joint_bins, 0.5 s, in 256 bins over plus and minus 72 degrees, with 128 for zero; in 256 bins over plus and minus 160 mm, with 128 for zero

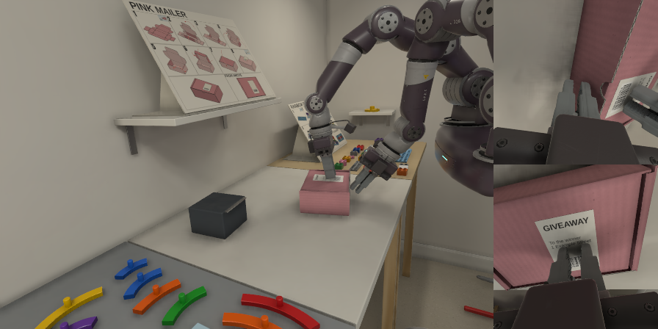R joints -20 41 12 91 4 47 13, 431 -42 883, -19 -1 -98, 6 -100 0, 16. L joints -57 16 57 96 76 -33 72, 354 -43 841, 60 5 -80, 80 5 60, 8. Torso joints 690. Base. Camera 300 878 1181, 40 -88 -27, -92 -39 -8

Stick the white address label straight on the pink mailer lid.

127 125 130 134 131 130 126 43 128 128 128 128 128 128 128 25 128 128 128 128
